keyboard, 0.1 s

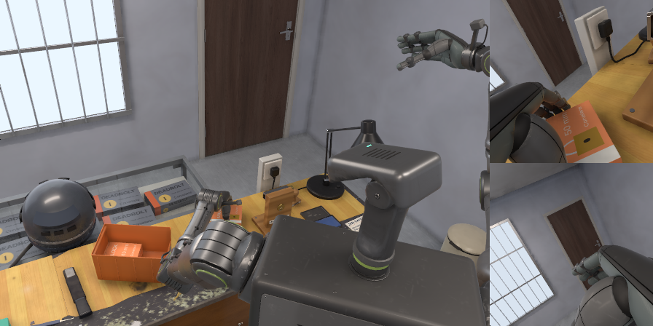R 438 398 1123, -86 42 30, 25 -16 95, 114, tips 18 -13 147, 25 124 148, 5 125 149, -15 125 145, -33 123 122. L -8 1165 1317, 23 97 11, 0 12 -99, 114, tips 18 16 145, 25 -127 147, 5 -127 148, -15 -128 143, -33 -123 122. Camera 1195, 3 57 82, 100 -5 0

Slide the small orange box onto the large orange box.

L> thumb 0 -3 1 index 0 3 1 middle 0 3 1 ring 0 3 0 little 0 3 1
